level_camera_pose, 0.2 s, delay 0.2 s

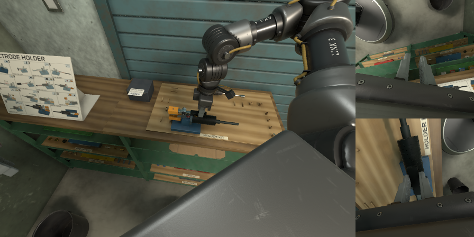R 100 474 408, -4 100 0, -14 0 -99, 19. L -467 400 139, 0 100 0, -81 0 59, 20. Base. Head -30 52. Camera 594, 0 79 62, 100 0 0
R525618352496600500486500401019 L383600285500600500419500559020 B500500500 E500500

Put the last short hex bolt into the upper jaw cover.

R525619352496600500486500401034
